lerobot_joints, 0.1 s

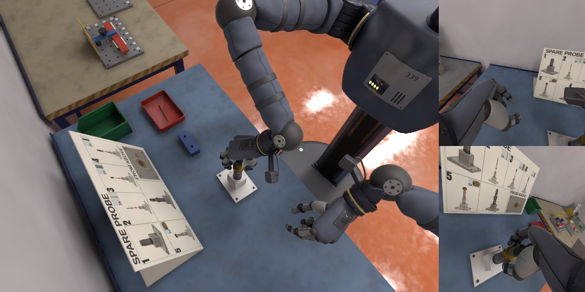R joints 108 23 -123 110 73 -89 140, 510 -148 962, 0 0 -100, 59 -81 0, 37, tips 15 21 124, 24 72 125, 7 73 125, -10 40 65, -21 39 57. L joints 81 46 -84 126 -142 72 -57, 534 68 1054, 24 -56 -79, -92 -40 0, 13, tips 15 -27 124, 15 -67 126, 7 -43 74, -10 -40 66, -21 -39 60. Torso joints 717. Base. Camera 768 80 1723, -30 -37 -88, -76 65 -1
{"right_j1.pos": 108.2, "right_j2.pos": 22.8, "right_j3.pos": -122.7, "right_j4.pos": 109.7, "right_j5.pos": 72.9, "right_j6.pos": -88.6, "right_j7.pos": 140.5, "right_grip.pos": 38, "right_thumb_x.pos": 15.0, "right_thumb_y.pos": 21.0, "right_thumb_z.pos": 124.0, "right_index_x.pos": 23.7, "right_index_y.pos": 72.3, "right_index_z.pos": 125.0, "right_middle_x.pos": 6.6, "right_middle_y.pos": 73.0, "right_middle_z.pos": 125.3, "right_ring_x.pos": -9.9, "right_ring_y.pos": 40.1, "right_ring_z.pos": 65.2, "right_little_x.pos": -21.3, "right_little_y.pos": 39.2, "right_little_z.pos": 57.4, "left_j1.pos": 81.4, "left_j2.pos": 45.7, "left_j3.pos": -84.1, "left_j4.pos": 126.0, "left_j5.pos": -141.9, "left_j6.pos": 72.5, "left_j7.pos": -57.3, "left_grip.pos": 13, "left_thumb_x.pos": 15.2, "left_thumb_y.pos": -27.0, "left_thumb_z.pos": 124.3, "left_index_x.pos": 15.5, "left_index_y.pos": -66.8, "left_index_z.pos": 125.9, "left_middle_x.pos": 6.6, "left_middle_y.pos": -43.2, "left_middle_z.pos": 74.4, "left_ring_x.pos": -9.8, "left_ring_y.pos": -40.0, "left_ring_z.pos": 66.3, "left_little_x.pos": -21.1, "left_little_y.pos": -38.9, "left_little_z.pos": 59.8, "t1.pos": 716.8, "forward.pos": 0.0, "left.pos": 0.0, "turn_left.pos": 0.0}

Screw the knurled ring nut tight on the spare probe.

{"right_j1.pos": 111.3, "right_j2.pos": 30.1, "right_j3.pos": -126.4, "right_j4.pos": 118.5, "right_j5.pos": 59.0, "right_j6.pos": -75.5, "right_j7.pos": 121.6, "right_grip.pos": 38, "right_thumb_x.pos": 14.4, "right_thumb_y.pos": 20.7, "right_thumb_z.pos": 124.0, "right_index_x.pos": 23.7, "right_index_y.pos": 72.4, "right_index_z.pos": 124.9, "right_middle_x.pos": 6.7, "right_middle_y.pos": 73.1, "right_middle_z.pos": 125.2, "right_ring_x.pos": -9.9, "right_ring_y.pos": 40.0, "right_ring_z.pos": 65.0, "right_little_x.pos": -20.8, "right_little_y.pos": 39.1, "right_little_z.pos": 58.7, "left_j1.pos": 81.5, "left_j2.pos": 45.7, "left_j3.pos": -84.1, "left_j4.pos": 126.0, "left_j5.pos": -141.9, "left_j6.pos": 72.6, "left_j7.pos": -57.2, "left_grip.pos": 14, "left_thumb_x.pos": 14.6, "left_thumb_y.pos": -27.6, "left_thumb_z.pos": 124.3, "left_index_x.pos": 15.3, "left_index_y.pos": -66.6, "left_index_z.pos": 125.9, "left_middle_x.pos": 6.6, "left_middle_y.pos": -43.2, "left_middle_z.pos": 74.5, "left_ring_x.pos": -9.9, "left_ring_y.pos": -40.1, "left_ring_z.pos": 65.6, "left_little_x.pos": -20.8, "left_little_y.pos": -38.8, "left_little_z.pos": 59.8, "t1.pos": 716.6, "forward.pos": 0.1, "left.pos": 0.0, "turn_left.pos": 0.0}
